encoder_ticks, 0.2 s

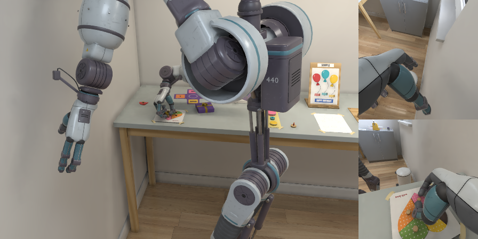R joints 57 45 -65 73 110 -80 -58, 589 -245 8, -44 6 -89, 12 99 0, 7, tips 25 39 133, 26 78 135, 9 55 83. L joints 146 -7 142 142 147 8 170, 365 513 272, 58 18 -80, 75 -51 42, 119, tips 21 14 152, 30 -130 154, 6 -130 154. Torso joints 569. Base. Camera -440 938 788, 56 -69 -45, -79 -62 -2
2692,2556,1305,2878,3305,1137,1383,7,25,39,133,26,78,135,9,55,83,3705,1966,3668,3668,3725,2134,3978,119,21,14,152,30,-130,154,6,-130,154,569,0,0,2048

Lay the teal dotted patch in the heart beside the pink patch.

2703,2563,1295,2887,3314,1138,1389,7,24,39,133,26,78,136,9,54,89,3705,1966,3668,3668,3725,2134,3978,119,21,13,152,30,-130,154,6,-130,154,569,0,0,2048
